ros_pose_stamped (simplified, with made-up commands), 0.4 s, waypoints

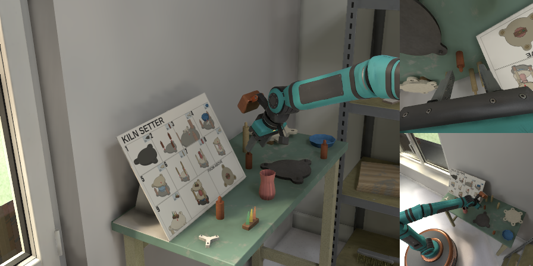R 718 120 110, 53 16 -84, -28 96 1, 52. Camera -683 848 789, 87 -33 -37, -37 -93 -3
pose: {position: {x: 0.7183, y: 0.1202, z: 0.1096}, orientation: {x: -0.132, y: 0.949, z: 0.043, w: 0.283}}
gripper: {position: 0.0516}

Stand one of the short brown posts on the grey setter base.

pose: {position: {x: 0.7580, y: 0.1082, z: 0.0615}, orientation: {x: -0.155, y: 0.925, z: 0.057, w: 0.341}}
